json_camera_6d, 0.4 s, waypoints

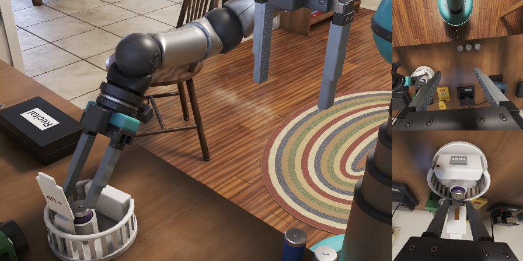R -177 96 722, -39 92 -1, 79 33 -51, 40. L 111 -54 551, 0 84 54, 71 38 -59, 80. Camera 564, 0 -84 -54
{"right": {"position": [-0.177, 0.096, 0.722], "rotation": [0.468, 0.207, 0.859, 0.793, 0.330, -0.512], "gripper": 0.040}, "left": {"position": [0.111, -0.054, 0.551], "rotation": [0.703, -0.384, 0.599, 0.712, 0.377, -0.593], "gripper": 0.080}}

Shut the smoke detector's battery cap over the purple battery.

{"right": {"position": [-0.191, 0.036, 0.660], "rotation": [0.465, 0.208, 0.860, 0.797, 0.324, -0.510], "gripper": 0.009}, "left": {"position": [0.111, -0.054, 0.551], "rotation": [0.703, -0.384, 0.599, 0.711, 0.377, -0.593], "gripper": 0.080}}
